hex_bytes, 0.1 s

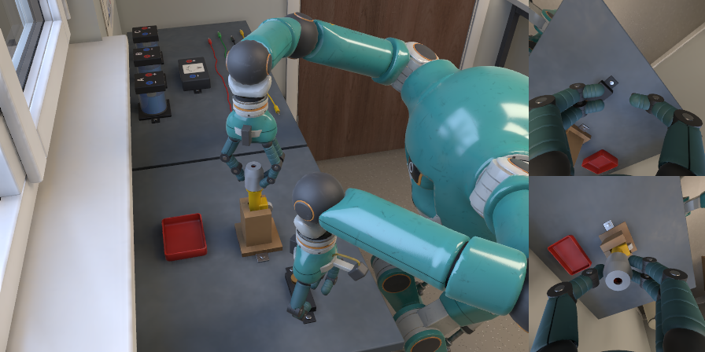R -31 607 759, 0 100 0, 98 0 -20, 28, tips 0 -23 145, 12 23 146, -12 22 146. L 70 703 541, 1 100 3, -54 3 -84, 31, tips 0 25 130, 12 -23 131, -12 -24 131. Base. Camera 779, -1 63 78, 100 2 0

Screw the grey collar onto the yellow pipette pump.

8018048017FC800A87E49800800800800800800800800800800800800800800800C09800800800800800800800800800800800800
